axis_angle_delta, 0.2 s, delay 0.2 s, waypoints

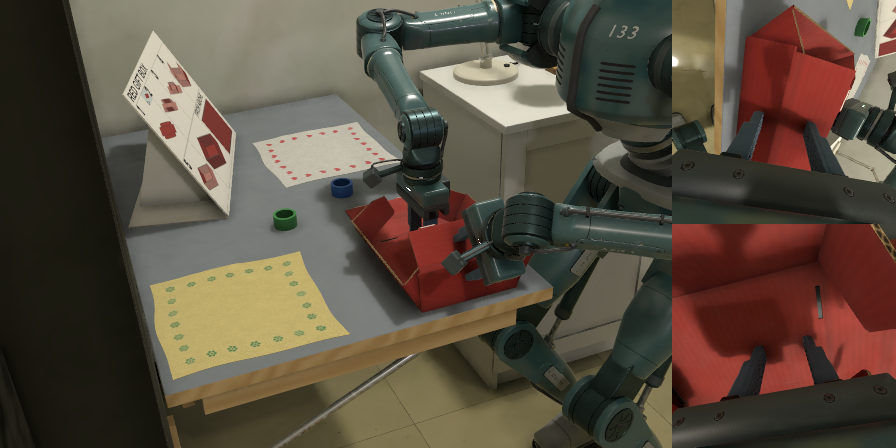R 432 -40 795, 0 0 -100, -12 -99 0, 46. L 453 123 856, -10 -75 -66, -8 -65 75, 51. Base. Camera 1049 950 1488, -36 -79 -49, -89 45 -7

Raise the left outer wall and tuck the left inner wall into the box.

right position: -0.1 -0.1 -1.0; rotation: 0.96 0.26 0.06 0.5
left position: 0.2 0.9 -0.3; rotation: -0.99 0.14 0.04 10.8; gripper: 4.6
base: 0.0 0.0 0.0
